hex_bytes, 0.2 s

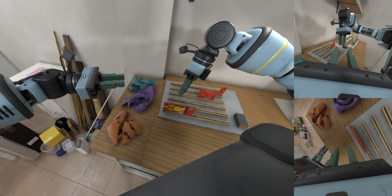R 146 307 326, -32 93 -17, 56 34 76, 26. L -88 229 295, 99 5 16, 16 0 -99, 26. Base. Camera 512, 0 73 68, 100 0 0

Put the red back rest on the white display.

7DB89788F70C75A6B1C307FB8078827F0800809C2E800800800
